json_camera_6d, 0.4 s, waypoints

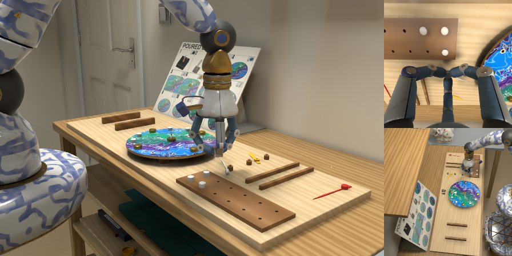R 52 58 840, 0 96 27, -11 -27 96, 8, tips 0 -12 132, 10 6 132, -11 6 132. Base. Camera 355, -1 -96 -28
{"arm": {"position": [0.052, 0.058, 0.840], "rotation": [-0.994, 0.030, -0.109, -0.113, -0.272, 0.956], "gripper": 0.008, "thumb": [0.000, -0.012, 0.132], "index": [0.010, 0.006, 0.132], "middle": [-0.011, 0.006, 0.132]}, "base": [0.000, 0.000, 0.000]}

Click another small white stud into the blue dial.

{"arm": {"position": [0.046, 0.021, 0.963], "rotation": [-0.994, 0.029, -0.109, -0.113, -0.274, 0.955], "gripper": 0.000, "thumb": [0.000, 0.002, 0.121], "index": [-0.009, -0.005, 0.114], "middle": [0.009, -0.005, 0.114]}, "base": [0.000, 0.000, 0.000]}
